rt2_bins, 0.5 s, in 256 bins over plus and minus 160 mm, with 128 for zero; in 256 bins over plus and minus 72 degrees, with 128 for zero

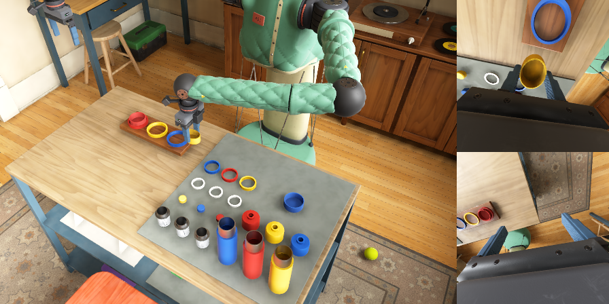R 781 -496 327, 0 0 -100, 0 -100 0, 110. L 743 76 106, 0 0 -100, -100 -9 0, 48. Base. Camera 1510 827 1080, -56 -43 -71, -60 80 -1

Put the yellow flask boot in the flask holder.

0 128 128 128 128 128 128 0 128 35 127 128 128 128 155 128 128 128
